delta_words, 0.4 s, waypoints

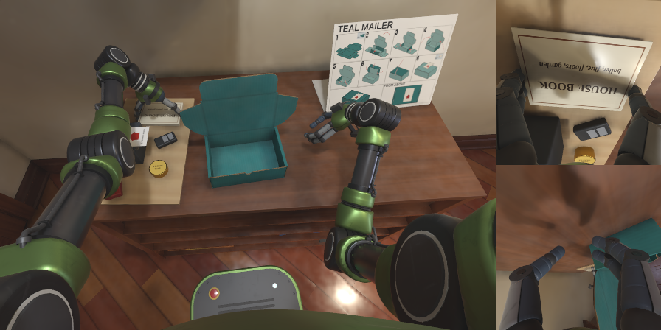R 216 655 502, -61 78 12, -35 -13 -93, 40, tips 0 -29 146, 12 28 147, -12 28 147. L -323 693 600, -1 100 0, 100 1 -1, 126, tips 0 83 140, 12 -81 142, -12 -81 143. Base. Camera 715, 0 87 49, 100 0 0

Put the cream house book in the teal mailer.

R right 0 close 1t500501500i500500500m500500500 L up 19 tipaway 0t500477508i500519507m500519507
